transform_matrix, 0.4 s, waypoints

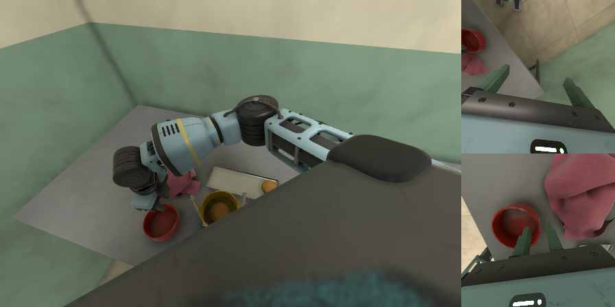R 417 69 75, -1 1 -100, 82 -57 -1, 30. L 331 436 344, 0 0 -100, 0 100 0, 110. Base. Head -29 52. Camera 144 -36 573, 54 -30 -78, -48 -88 0
right matrix: 0.568 0.823 -0.010 0.417 0.823 -0.568 0.009 0.069 0.002 -0.013 -1.000 0.075; gripper: 0.030
left matrix: -1.000 0.000 0.001 0.331 0.000 1.000 0.001 0.436 -0.001 0.001 -1.000 0.344; gripper: 0.110
base: 0.000 0.000 0.000
head: -0.500 0.901

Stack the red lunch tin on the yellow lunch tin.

right matrix: 0.568 0.823 -0.008 0.418 0.823 -0.567 0.006 0.068 0.000 -0.010 -1.000 0.044
